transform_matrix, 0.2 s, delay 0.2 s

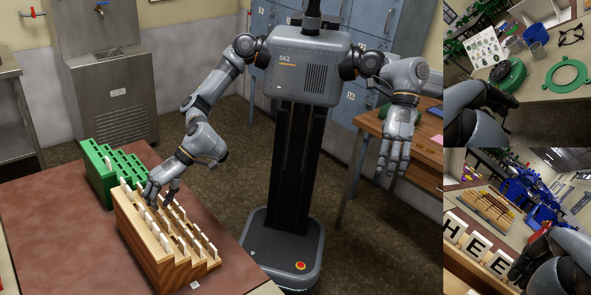R 702 -288 205, 20 -15 -97, 77 -59 25, 17, tips 17 30 123, 25 63 125, 6 64 125, -13 40 66. L 519 277 380, 0 0 -100, -100 0 0, 96, tips 17 13 122, 29 -106 123, 6 -107 125, -18 -107 121. Camera 1431 130 954, -79 -26 -56, -32 95 1
right matrix: 0.608 0.768 0.203 0.702 0.794 -0.590 -0.147 -0.288 0.007 0.250 -0.968 0.205; gripper: 0.017; thumb: 0.017 0.030 0.123; index: 0.025 0.063 0.125; middle: 0.006 0.064 0.125; ring: -0.013 0.040 0.066
left matrix: 0.000 -1.000 0.000 0.519 -1.000 0.000 0.000 0.277 0.000 0.000 -1.000 0.380; gripper: 0.096; thumb: 0.017 0.013 0.122; index: 0.029 -0.106 0.123; middle: 0.006 -0.107 0.125; ring: -0.018 -0.107 0.121

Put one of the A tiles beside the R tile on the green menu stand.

right matrix: 0.607 0.766 0.210 0.714 0.794 -0.588 -0.151 -0.266 0.008 0.259 -0.966 0.182; index: 0.025 0.064 0.125; middle: 0.006 0.063 0.124
left matrix: 0.001 -1.000 0.000 0.519 -1.000 -0.001 0.000 0.277 0.000 0.000 -1.000 0.380
